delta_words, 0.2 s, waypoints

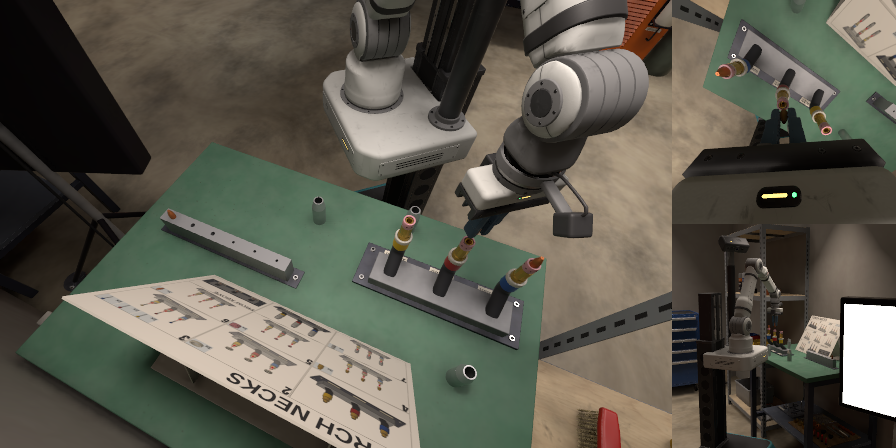R 218 395 246, 0 100 1, -97 0 -24, 11. Base. Camera 609, 1 84 54, 100 -1 0

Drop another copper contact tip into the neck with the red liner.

R right 2 down 3 near 1 tipaway 0 close 11 B500500500
